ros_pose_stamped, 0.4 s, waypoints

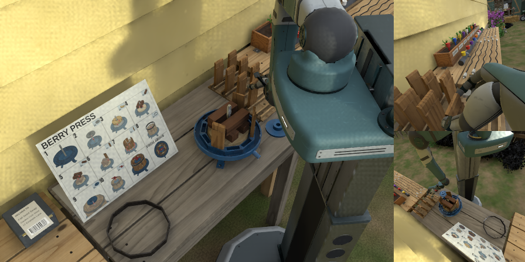R 68 -483 127, 51 -61 -60, -77 -64 0, 28, tips 15 16 125, 15 75 126, 6 44 74. Base. Camera 401 710 1153, -6 -68 -73, -100 9 -1
pose: {position: {x: 0.0685, y: -0.4828, z: 0.1267}, orientation: {x: 0.812, y: -0.377, z: 0.403, w: 0.189}}
gripper: {position: 0.0283}
thumb: {thumb_x: 0.0153, thumb_y: 0.0159, thumb_z: 0.1247}
index: {index_x: 0.0152, index_y: 0.0746, index_z: 0.1258}
middle: {middle_x: 0.0064, middle_y: 0.0439, middle_z: 0.0739}
base: {forward: 0.0000, left: 0.0000, turn_left: 0.000}

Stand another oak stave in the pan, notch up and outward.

pose: {position: {x: 0.0683, y: -0.4830, z: 0.1269}, orientation: {x: 0.815, y: -0.378, z: 0.398, w: 0.186}}
gripper: {position: 0.0122}
thumb: {thumb_x: 0.0152, thumb_y: 0.0215, thumb_z: 0.1237}
index: {index_x: 0.0151, index_y: 0.0679, index_z: 0.1249}
middle: {middle_x: 0.0064, middle_y: 0.0439, middle_z: 0.0710}
base: {forward: 0.0009, left: 0.0000, turn_left: 0.001}
